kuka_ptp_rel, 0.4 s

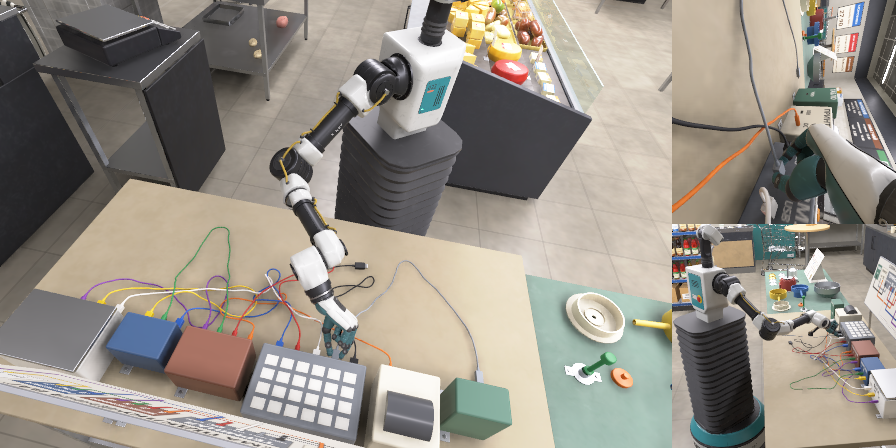R joints 5 55 88 66 -36 -73, 525 -551 51, 54 -45 -71, 64 77 0, 4, tips 15 35 124, 15 61 126, 7 46 62, -10 43 55, -23 42 50. Torso joints 328. Base. Camera 797 -763 910, -55 36 -75, 47 88 7

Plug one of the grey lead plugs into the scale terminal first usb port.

PTP_REL {A1 2.51, A2 -0.96, A3 -2.47, A4 1.20, A5 -1.45, A6 -2.81}
GRIP(0.4)
SET_thumb({thumb_x 0.0, thumb_y 1.3, thumb_z -0.9})
SET_index({index_x 0.5, index_y -1.9, index_z -0.9})
